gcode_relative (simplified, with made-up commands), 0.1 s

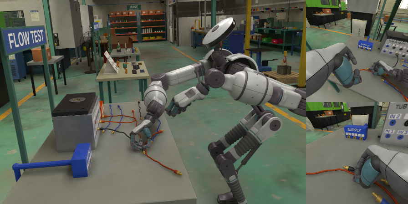R 720 493 3, -8 54 -84, 99 13 -1, 0, tips 26 45 133, 28 66 136, 9 53 89. L 557 597 227, 31 -47 -83, -83 -56 1, 9, tips 24 -37 133, 26 -80 135, 9 -54 92. Base. Camera 756 1872 667, -7 -96 -28, -99 9 -5

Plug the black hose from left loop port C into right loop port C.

T1 G91 G1 X0.2 Y0.3 Z3.7 A0.0 B0.0 C0.0 S0.1
T1 M100 (middle) 0.0 -0.6 -1.4
T2 G91 G1 X0.0 Y0.0 Z0.0 A0.0 B0.0 C0.0 S9.7
